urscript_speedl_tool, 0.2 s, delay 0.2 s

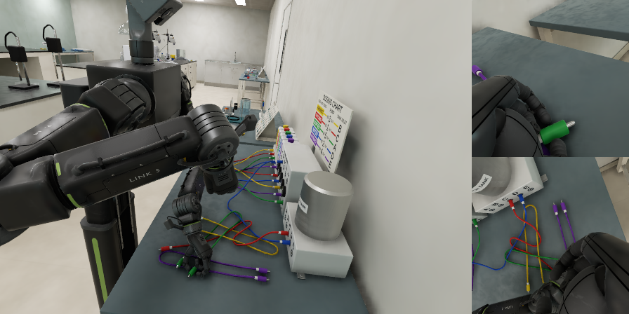R -9 262 497, -19 32 93, 41 89 -22, 11, tips 14 23 90, 15 56 92, 5 36 63, -9 34 55, -18 33 50. L -71 629 525, -21 90 -38, -88 0 48, 11, tips 16 -22 91, 14 -56 92, 6 -37 62, -9 -34 55, -18 -33 50. Base. Camera 628, 4 41 91, 100 -9 0

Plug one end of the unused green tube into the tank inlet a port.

speedl(in_tool([0.000, 0.000, 0.000, 0.00, 0.00, 0.00]), a=5) # right
rq_move(220) # right
set_thumb([0.000, 0.000, 0.000]) # right
set_index([0.000, 0.000, 0.000]) # right
set_middle([0.000, 0.000, 0.000]) # right
set_ring([0.000, 0.000, 0.000]) # right
set_little([0.000, 0.000, 0.000]) # right
speedl(in_tool([-0.016, 0.001, -0.005, 0.00, 0.00, 0.00]), a=5) # left
rq_move(232) # left
set_thumb([0.000, 0.000, 0.000]) # left
set_index([0.001, 0.005, 0.000]) # left
set_middle([0.000, 0.000, 0.000]) # left
set_ring([0.000, 0.000, 0.000]) # left
set_little([0.000, 0.000, 0.000]) # left
set_base([0.000, 0.000, 0.00])
